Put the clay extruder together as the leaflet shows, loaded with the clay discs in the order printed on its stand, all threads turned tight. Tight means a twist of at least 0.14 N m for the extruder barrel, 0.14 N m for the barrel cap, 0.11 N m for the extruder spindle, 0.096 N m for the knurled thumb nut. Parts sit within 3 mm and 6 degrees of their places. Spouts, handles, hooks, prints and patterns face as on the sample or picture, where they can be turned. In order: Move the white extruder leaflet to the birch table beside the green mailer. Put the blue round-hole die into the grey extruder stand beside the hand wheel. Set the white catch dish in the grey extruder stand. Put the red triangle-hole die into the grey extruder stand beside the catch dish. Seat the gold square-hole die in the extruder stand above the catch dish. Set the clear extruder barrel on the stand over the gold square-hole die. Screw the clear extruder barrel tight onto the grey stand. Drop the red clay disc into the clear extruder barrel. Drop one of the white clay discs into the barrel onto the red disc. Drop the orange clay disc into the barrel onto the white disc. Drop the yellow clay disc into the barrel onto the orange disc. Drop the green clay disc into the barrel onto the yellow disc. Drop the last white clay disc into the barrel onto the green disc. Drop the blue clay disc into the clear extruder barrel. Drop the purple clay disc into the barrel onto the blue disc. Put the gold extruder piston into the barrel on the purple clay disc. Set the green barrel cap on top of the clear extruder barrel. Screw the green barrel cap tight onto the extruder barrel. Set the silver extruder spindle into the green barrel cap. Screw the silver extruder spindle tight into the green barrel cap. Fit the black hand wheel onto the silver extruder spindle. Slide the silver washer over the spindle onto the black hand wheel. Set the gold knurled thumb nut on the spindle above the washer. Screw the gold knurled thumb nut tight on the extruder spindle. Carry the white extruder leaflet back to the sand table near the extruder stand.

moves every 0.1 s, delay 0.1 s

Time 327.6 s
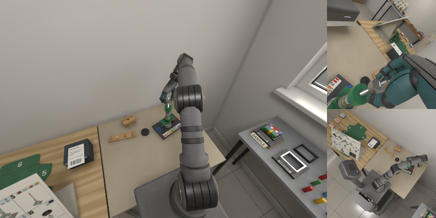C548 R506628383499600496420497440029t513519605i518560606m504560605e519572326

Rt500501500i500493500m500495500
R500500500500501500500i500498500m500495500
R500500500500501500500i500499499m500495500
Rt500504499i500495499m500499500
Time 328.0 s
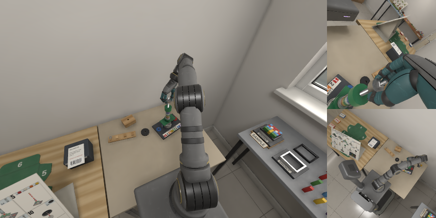C548 R505628383499600496419497441022t513520605i518555606m504554606e519572326

R501500500500503500500t501513497i500489497m500498498
R501500500500511500500t502520494i499484495m500495497
R501500501500522500500t502523492i499483494m500494497
R500499500500539500500t503522493e499475476
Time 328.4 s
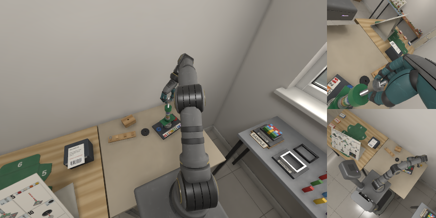C548 R506628383499600496417497445019t512522605i518554606m504553605e519571325

R500499500500554500500m500494498
R501499500500564500500t504522493i499483494
R501499500500568500500t504523492
R501499500500569500500t505525491i498482493
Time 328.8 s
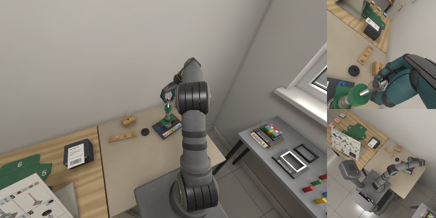C548 R505627384498600497400497496018t511522605i519554606m503552605e519560315

R501500500500568500500
R501500499500567500500
R501500499500564500500
R501500499501556500500
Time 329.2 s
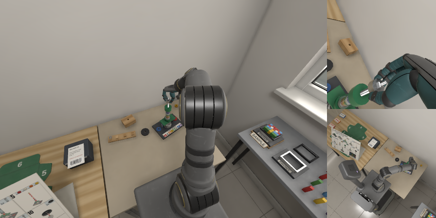C548 R506628384496600499428498570018t511523605i518554606m503552605e519550297

R501500500501546499500
R500500500501538499500
R499500500501535499500
R499500500501535500500
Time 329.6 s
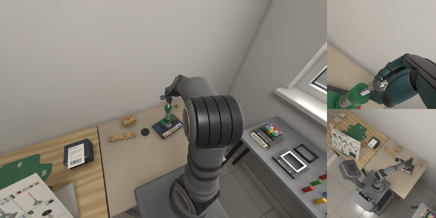C548 R506628383497600502480498598017t512524604i518555606m503553605e520547287

R499500500500536499500t505523492i499480493m501493497
R500499501500537499500
R500499501500539498500e476503506
R500499501500549498500
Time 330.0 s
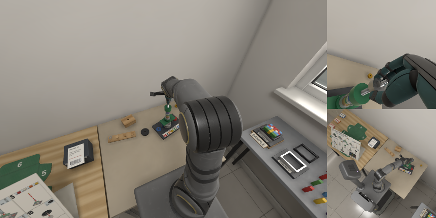C548 R506628383496600503521498598017t511524604i520554606m504553605e517547286

R500499501500559498500t507523492i496480492
R500499501500566498500
R499499501500569498500
R499499501500569498500
